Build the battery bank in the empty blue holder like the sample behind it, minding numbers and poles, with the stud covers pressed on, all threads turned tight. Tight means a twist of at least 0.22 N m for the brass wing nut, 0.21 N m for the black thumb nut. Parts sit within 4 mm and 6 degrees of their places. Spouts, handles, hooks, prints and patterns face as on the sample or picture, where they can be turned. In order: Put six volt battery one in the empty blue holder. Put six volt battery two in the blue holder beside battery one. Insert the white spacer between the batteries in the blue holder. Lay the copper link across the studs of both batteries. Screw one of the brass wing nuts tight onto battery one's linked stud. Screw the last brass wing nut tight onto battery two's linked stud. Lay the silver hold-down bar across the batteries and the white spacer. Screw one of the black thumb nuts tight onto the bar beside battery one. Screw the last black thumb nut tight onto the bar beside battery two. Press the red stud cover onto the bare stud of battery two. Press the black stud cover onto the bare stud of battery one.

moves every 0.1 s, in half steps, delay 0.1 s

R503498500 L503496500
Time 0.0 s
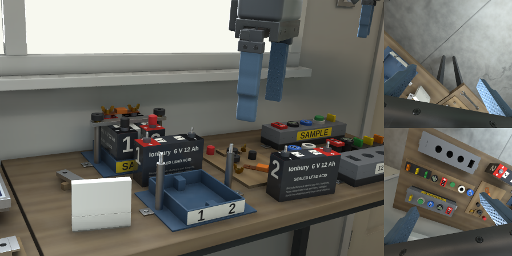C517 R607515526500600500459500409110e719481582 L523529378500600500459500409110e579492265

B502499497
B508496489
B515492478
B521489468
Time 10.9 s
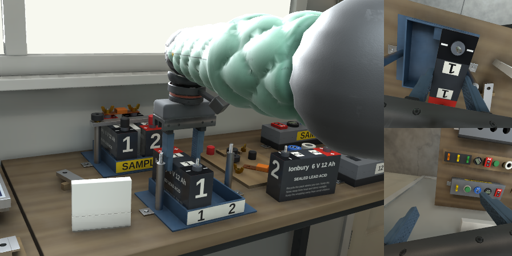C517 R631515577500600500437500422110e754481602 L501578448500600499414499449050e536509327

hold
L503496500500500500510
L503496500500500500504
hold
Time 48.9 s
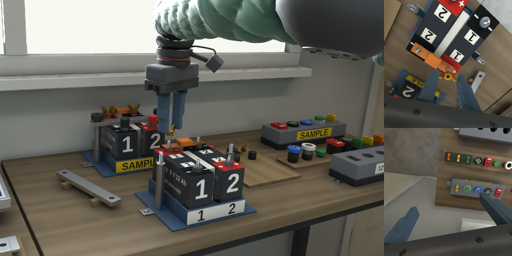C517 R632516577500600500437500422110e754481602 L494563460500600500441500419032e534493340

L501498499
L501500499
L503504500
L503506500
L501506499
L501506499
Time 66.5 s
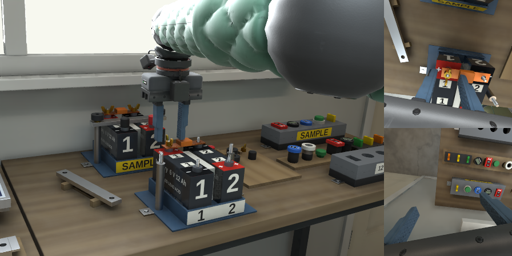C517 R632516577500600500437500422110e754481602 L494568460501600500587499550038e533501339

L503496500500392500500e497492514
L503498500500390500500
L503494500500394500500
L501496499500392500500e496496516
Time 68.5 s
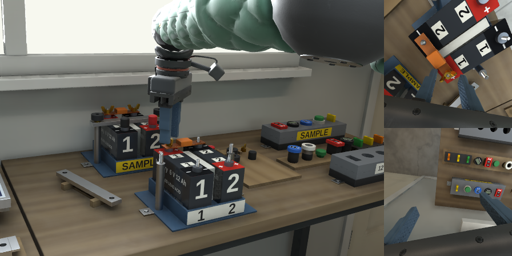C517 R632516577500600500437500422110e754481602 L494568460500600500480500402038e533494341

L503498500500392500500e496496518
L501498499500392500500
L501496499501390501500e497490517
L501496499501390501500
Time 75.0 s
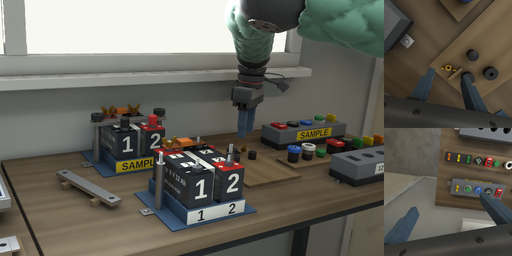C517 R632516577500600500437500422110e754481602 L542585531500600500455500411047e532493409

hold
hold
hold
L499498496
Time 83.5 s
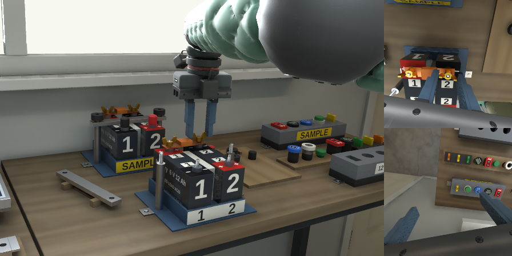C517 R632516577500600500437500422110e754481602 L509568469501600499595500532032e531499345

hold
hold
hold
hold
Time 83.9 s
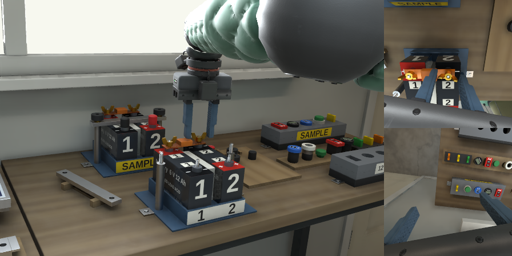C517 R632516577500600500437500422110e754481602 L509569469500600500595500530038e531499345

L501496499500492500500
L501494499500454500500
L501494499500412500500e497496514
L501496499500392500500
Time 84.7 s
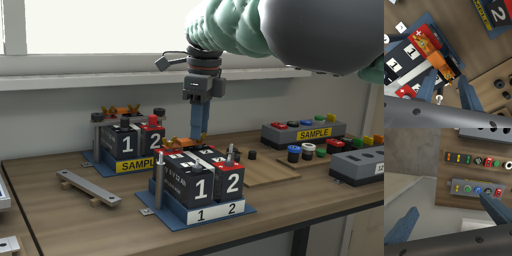C517 R632515577500600500437500422110e754481602 L509568469500600500521500598038e532498345

L501496499500386500500e497494517
L501498499500388500500
L501496499500390500500e497494517
L501496499500388500500
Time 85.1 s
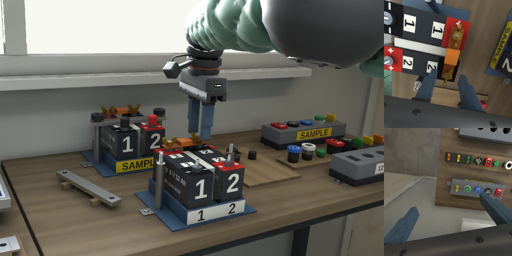C517 R632516577500600500437500422110e754481602 L509568469500600500441500581038e532496345

L501496499500390500500e499490513
L501498499500386500500
L501496499500390500500e497496514
L501496499500386500500
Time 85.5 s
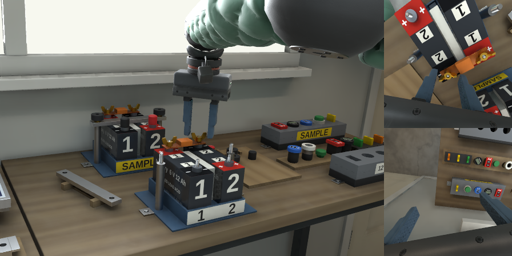C517 R632515577500600500437500422110e754481602 L509568469500600500401500510038e532494345

L501496499500390500500e497494517
L501498499500390500500
L501496499500388500500e499490516
L503498497500400500500
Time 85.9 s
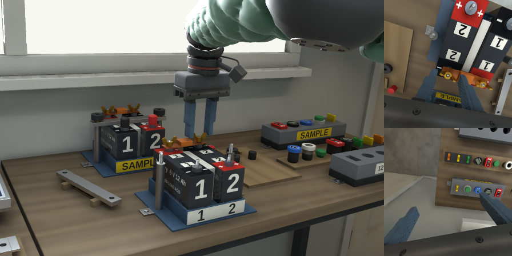C517 R632516577500600500437500422110e754481602 L509568469500600500424500434038e532492346

L501496499500438500500
L501498499500478500500
hold
hold
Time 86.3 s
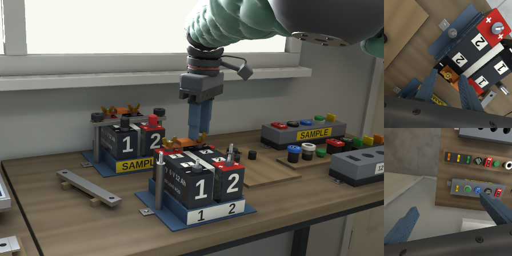C517 R632516577500600500437500422110e754481602 L509568469500600500455500411038e533491346

L501496499501500501462
hold
hold
hold
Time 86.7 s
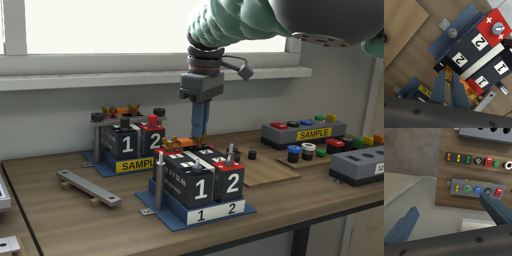C517 R632516577500600500437500422110e754481602 L509568469499600500455500411003e533491346

hold
hold
L501498499500512500500
L501498499500552500500e496502516
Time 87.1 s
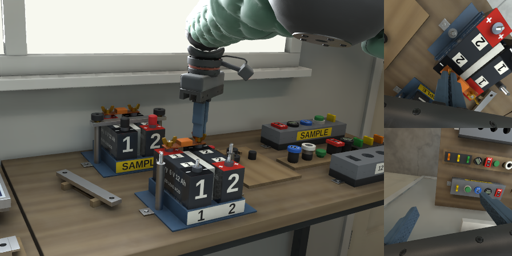C517 R632516577500600500437500422110e754481602 L509568469499600500454500411002e533491346

L501498499500590500500
L501498499500606500500e494510514
L501498499500612500500
L501498499499612501500e494512514
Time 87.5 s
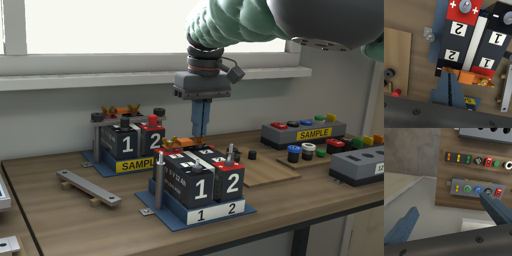C517 R632515577500600500437500422110e754481602 L509568469500600501409500458002e533492345

L501498499499614501500
L501498499500614500500e494510517
L501498499500612500500
L501498499499610501500e494512514
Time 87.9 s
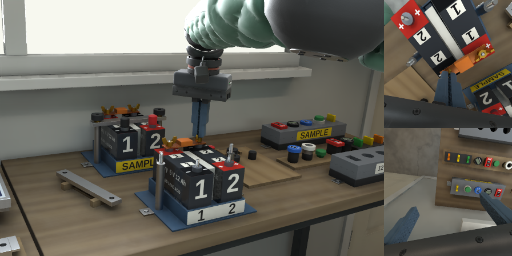C517 R632516577500600500437500422110e754481602 L509568469501600501408500538002e532494345

L501498499501614501500e496508513
L501498499501612501500
L501498499499610501500
L501498499499612501500e494510517
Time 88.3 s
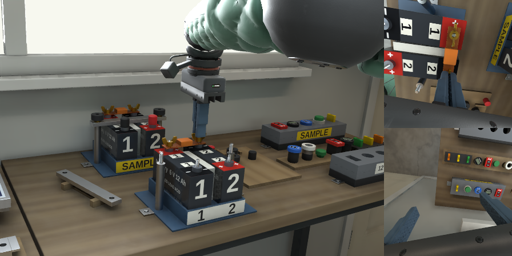C517 R632516577500600500437500422110e754481602 L509568469501600501467500594002e532496345

L501498499501612501500
L501498499501614501500e496508513
L501498499501614501500
L501498499500610500500e496506513
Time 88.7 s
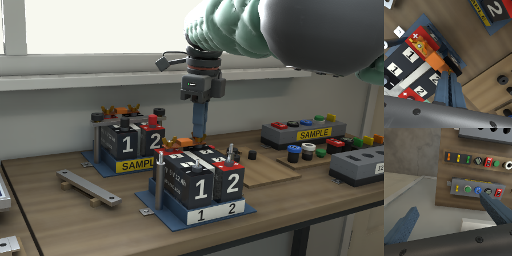C517 R632516577500600500437500422110e754481602 L509568469501600500548500588002e532498345

L501498499500610500500
L501498499501598501500
L501498499501558501500e496506516
hold
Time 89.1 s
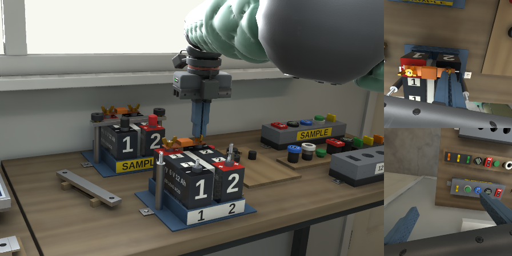C517 R632516577500600500437500422110e754481602 L509568469500600499594500534002e531500345

hold
L501498499500500500536
hold
hold
hold
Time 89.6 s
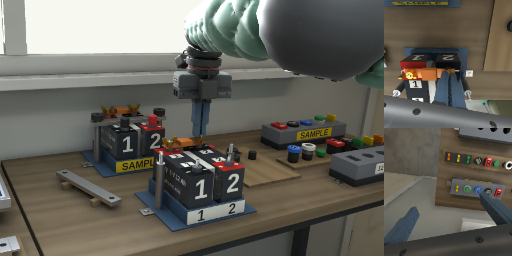C517 R632516577500600500437500422110e754481602 L509568469500600499595500531021e531499345

hold
hold
hold
L501496499500468500500
L501494499500424500500e497500511
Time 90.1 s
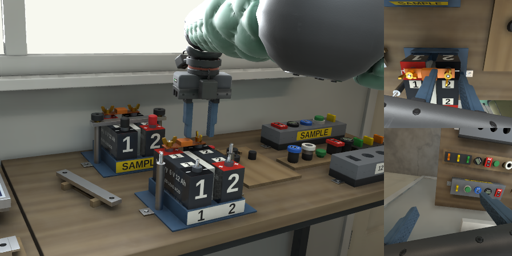C517 R632516577500600500437500422110e754481602 L509568469500600499594500533038e531499345

L501496499500400500500
L503496500500392500500e497496514
L503496500500390500500
L501496499501392501500e499492513
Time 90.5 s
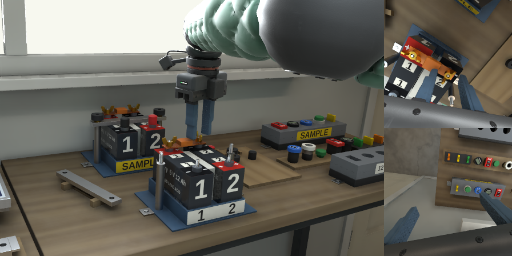C517 R632516577500600500437500422110e754481602 L509568469501600500556500583038e532498345

L501498499500390500500
L501496499500392500500e497494514
L501498499500392500500
L501496499500390500500e497496514
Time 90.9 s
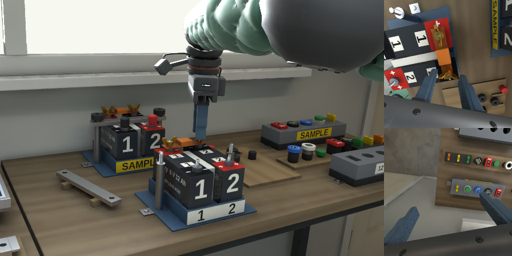C517 R632515577500600500437500422110e754481602 L509568469501600500480500598038e532497345

L501498499500392500500
L501496499500392500500e499488516
L501498499500392500500
L503496500500390500500
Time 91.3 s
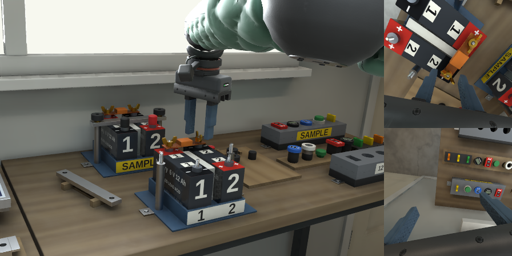C517 R632516577500600500437500422110e754481602 L509568469500600501415500553038e532495345

L501498499500392500500e497494517
L501496499500394500500
L501494499500392500500e497492517
L501498499500390500500
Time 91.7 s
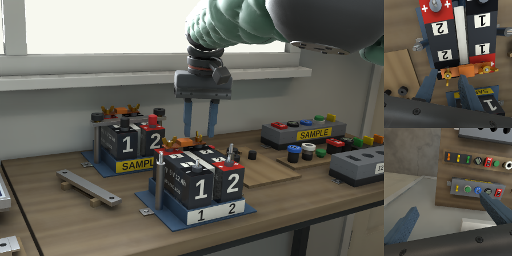C517 R632516577500600500437500422110e754481602 L509568469499600501403500476038e532493345

L501498499500392500500e497494517
L501498499500392500500
L501496499500392500500e499490516
L501496499501392499500
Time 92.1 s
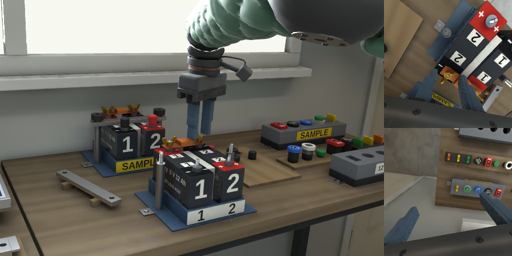C517 R632516577500600500437500422110e754481602 L509568469499600500451499413038e533491346

L501496499500394500500e497494517
L501498499500392500500e499488516
L501496499501392501500
L501496499500390500500e499492516
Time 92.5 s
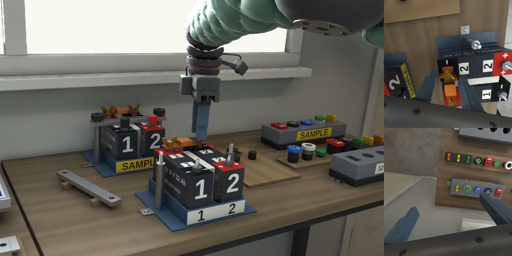C517 R632515577500600500437500422110e754481602 L508568469500600500528500404038e533488347

L503496497500390500500
L503498500500412500500e499490516
L501498499500456500500
hold
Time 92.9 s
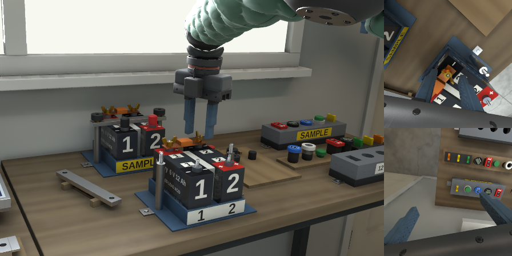C517 R632516577500600500437500422110e754481602 L509568469500600499586500450038e533486347

hold
hold
L501498499500502500462
hold
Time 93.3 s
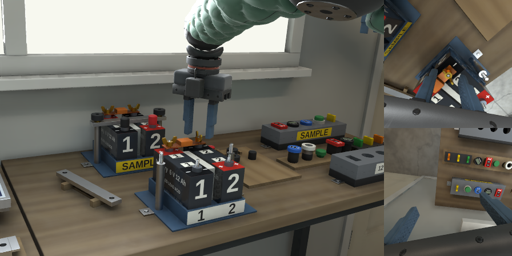C517 R632516577500600500437500422110e754481602 L508568469500600499589500455038e533486347

hold
L501496499
hold
hold
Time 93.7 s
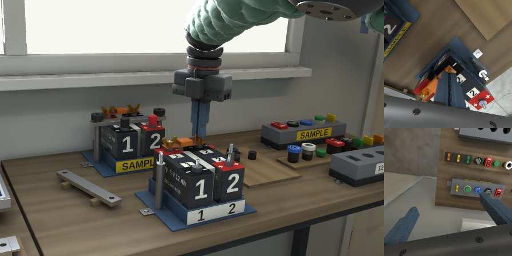C517 R632516577500600500437500422110e754481602 L509568469500600499589499454002e533486347

L503496500501524501500
L503496500501570501500
L503496500500600500500e494514511
L503496500500608500500
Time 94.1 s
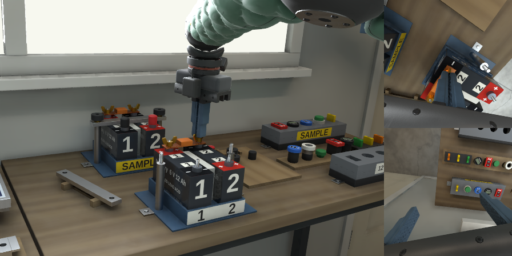C517 R632516577500600500437500422110e754481602 L508568469499600500569500427002e533487347

L503496500500608500500e494514511
L501496499500608500500
L501496499500608500500e494512511
L503496497500608500500
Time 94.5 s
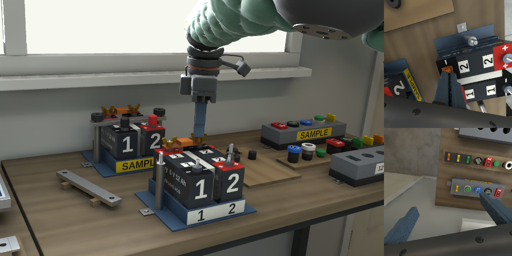C517 R632516577500600500437500422110e754481602 L508568469499600500495500400002e533490346

L503496497500608500500e494510514
L503496497500610500500
L503496497499610501500e494512514
L503496497499608501500
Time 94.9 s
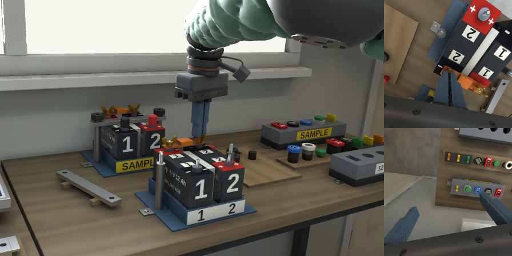C517 R632516577500600500437500422110e754481602 L508568469500600501424500435002e533492345

L503496497500608500500e494512514
L503496497500608500500
L503496497500606500500e496510510
L503496497500608500500
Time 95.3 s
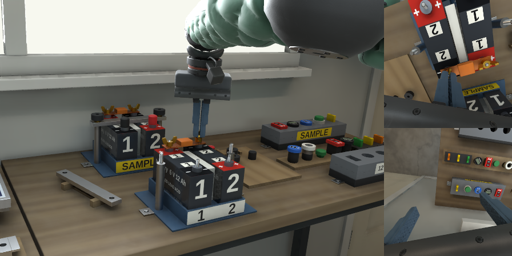C517 R632516577500600500437500422110e754481602 L509568469500600501400500508002e532494345

L501496499500610500500e496506513
L501496499500610500500
L500496497500608500500
L500496497500608500500e496510510
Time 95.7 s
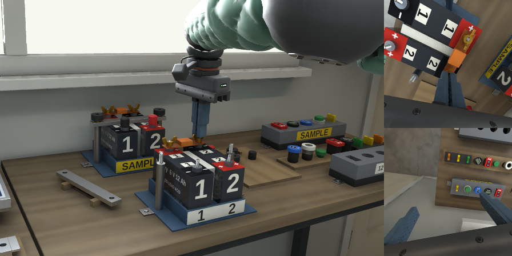C517 R632515577500600500437500422110e754481602 L509568469501600500438500578002e532495345

L500496497501608501500
L501496499501610501500e496508513
L501496499500610500500
L501496499500608500500e494510517
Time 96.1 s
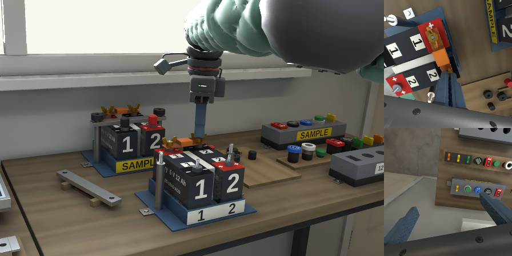C517 R632516577500600500437500422110e754481602 L509568469501600500513500599002e532497345

L501496499500608500500
L501496499501610501500e496506513
L501496499501606501500
L501496499500590500500
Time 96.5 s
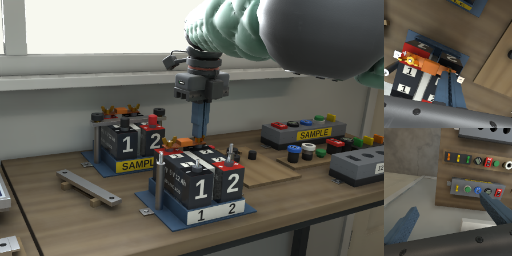C517 R632515577500600500437500422110e754481602 L509568469501600500581500559002e532499345

L501496499500552500500e496506516
hold
hold
hold
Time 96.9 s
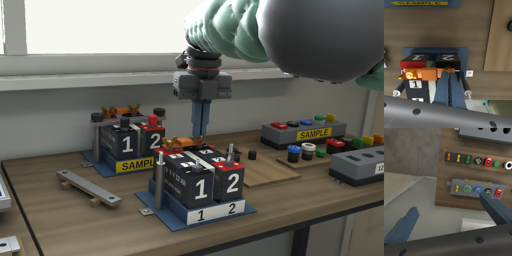C517 R632516577500600500437500422110e754481602 L509568469500600499595500530002e531499345

L501496499500500500536
hold
hold
hold
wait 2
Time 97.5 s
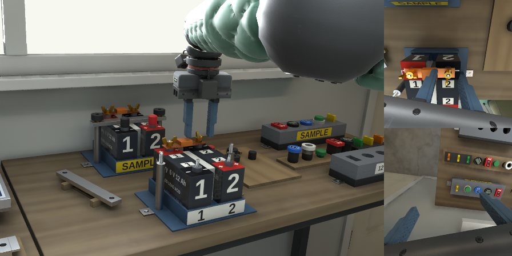C517 R632516577500600500437500422110e754481602 L509568469500600499595500530038e531499345

L503498500500482500500
L503496500500442500500e497496514
L501496499500408500500
L501496499501394501500e497498514
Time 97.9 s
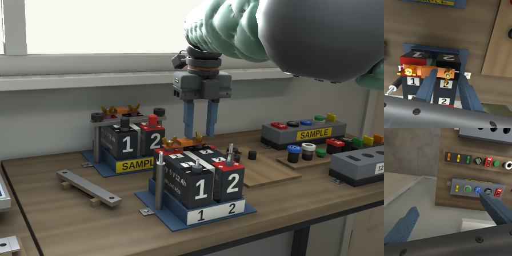C517 R632516577500600500437500422110e754481602 L509568469501600499588500548038e531499345

L501496499500392500500
L501496499500392500500e497494514
L501498499500392500500
L503496500500394500500e497494517
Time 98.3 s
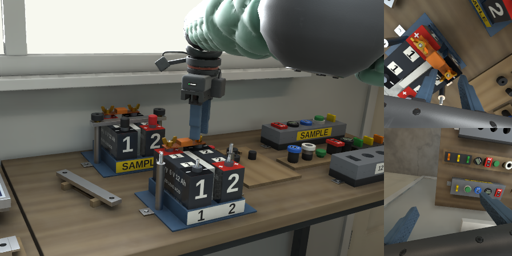C517 R632515577500600500437500422110e754481602 L509568469501600500526500596038e532498345

L503498500500394500500
L500496500500390500500e497494517
L501496499500390500500
L501496499500392500500e499490513
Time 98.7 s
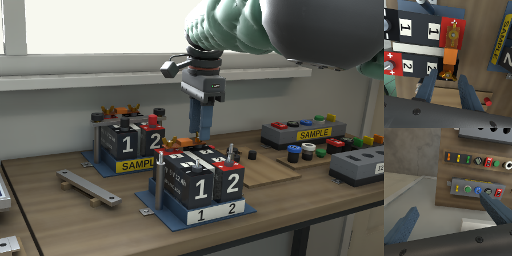C517 R632516577500600500437500422110e754481602 L509568469501600501449500586038e532496345

L501498499500392500500
L501496499500392500500
L501498499500394500500e497496514
L501498499500392500500
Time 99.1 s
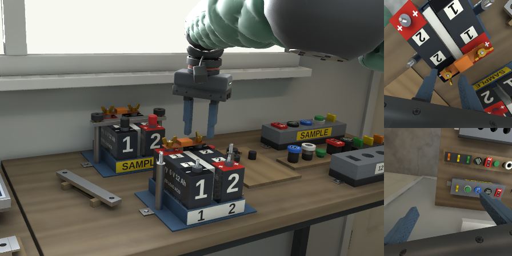C517 R632516577500600500437500422110e754481602 L509568469500600501403500523038e532495345

L501496499500392500500e497490520
L501496499500394500500
L501496499500392500500e497494517
L503498497500392500500
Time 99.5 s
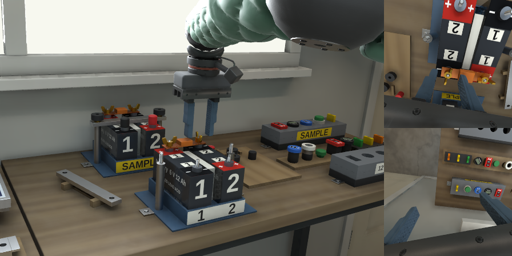C517 R632515577500600500437500422110e754481602 L508568469499600500416500446038e532492346

L501496499500392500500e499490516
L501496499500392500500
L501496499500390500500e499488516
L501498499500392500500
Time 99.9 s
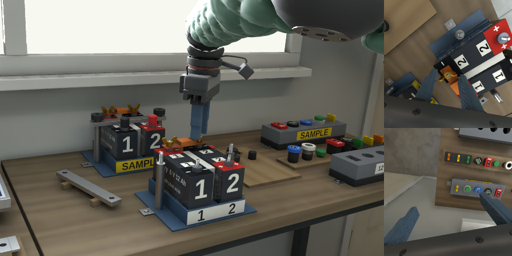C517 R632516577500600500437500422110e754481602 L509568469499600500481500402038e533490346

L501496499500392500500e497494517
L501498499500392500500e499492516
L501496499501390501500
L503496500501400501500e499492516
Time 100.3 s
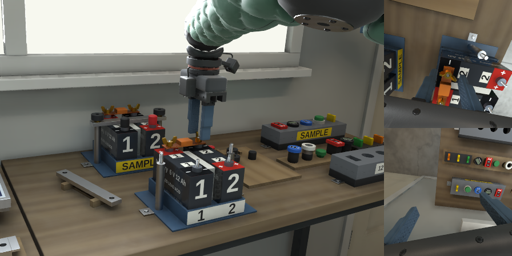C517 R632516577500600500437500422110e754481602 L508568469500600499558499419038e533488347

L503498497500440500500
L501496499500480500500
hold
L501496499500500500500
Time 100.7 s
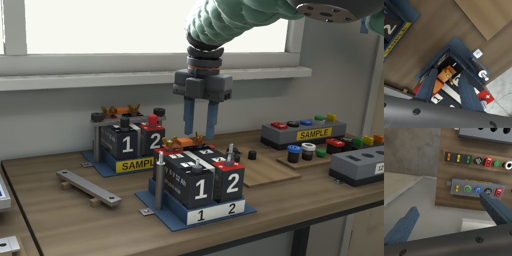C517 R632516577500600500437500422110e754481602 L509568469500600499589500454038e533486347

L503498500500500500462
hold
L501496499
hold
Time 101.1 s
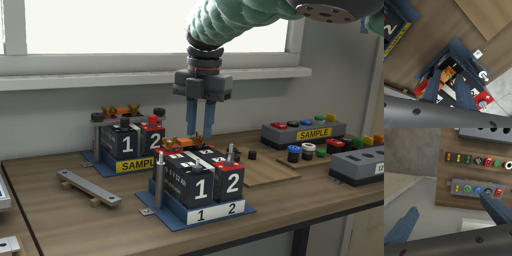C517 R632516577500600500437500422110e754481602 L509568469500600499589500454015e533486347

hold
hold
L501496499500510500500
L501496499500550500500
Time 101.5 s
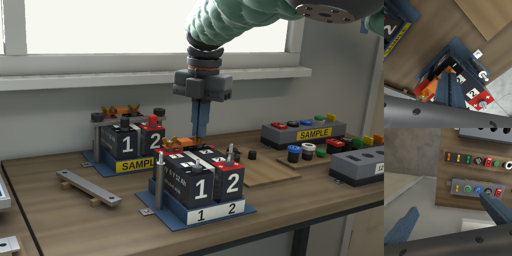C517 R632516577500600500437500422110e754481602 L509568469500600499589500454002e533486347

L501496499500590500500e494512511
L501496499500608500500
L501496499500612500500e494512511
L501496499500612500500
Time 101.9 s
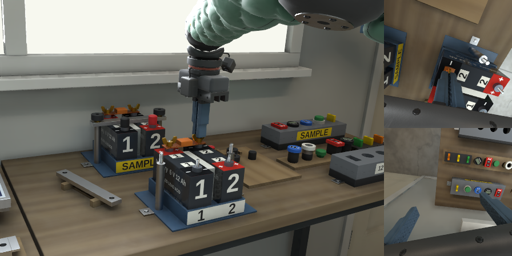C517 R632515577500600500437500422110e754481602 L509568469500600499551500414002e533488347

L501496499500612500500e494512511
L501496499500612500500
L501496499500612500500e494512514
L501496499500612500500
